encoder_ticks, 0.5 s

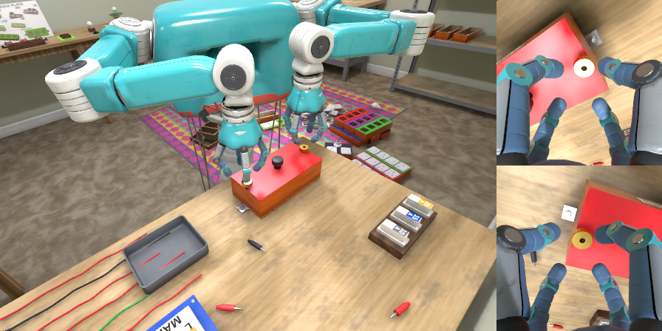R joints 84 36 -64 92 -92 97 168, 472 -91 115, -1 0 -100, 11 99 0, 46, tips 0 -32 123, 28 0 123, 0 28 123, -28 0 123. L joints 85 39 -66 108 -89 95 -149, 402 87 119, 0 0 -100, -57 82 0, 46, tips 0 32 123, 28 0 123, 0 -28 123, -28 0 123. Torso joints 375. Base. Camera 914 -197 481, -76 20 -62, 30 95 -6
3005,2455,1319,3089,1000,3151,3960,46,0,-32,123,28,0,123,0,28,123,-28,0,123,3017,2495,1296,3278,1037,3131,349,46,0,32,123,28,0,123,0,-28,123,-28,0,123,375,0,0,2048

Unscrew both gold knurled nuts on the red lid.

3006,2451,1318,3087,997,3148,3961,42,0,-28,124,28,0,124,0,28,124,-28,0,124,3008,2503,1293,3287,1032,3128,240,41,0,28,123,28,0,123,0,-28,123,-28,0,123,375,0,0,2048
